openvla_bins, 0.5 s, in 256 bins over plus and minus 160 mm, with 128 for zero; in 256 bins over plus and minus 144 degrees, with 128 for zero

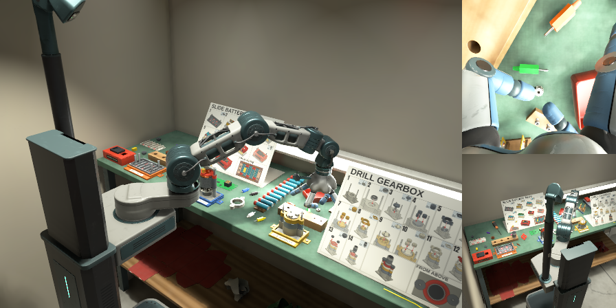R 336 212 1441, -2 91 41, 74 -27 62, 22, tips 0 -20 127, 124 0 138, 0 20 128, -124 0 138. Base. Camera 791, 1 -91 -41

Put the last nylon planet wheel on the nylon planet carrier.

128 143 135 128 128 128 34 128 128 128 128 128 128 128 128 128 128 128 128 128 128 128
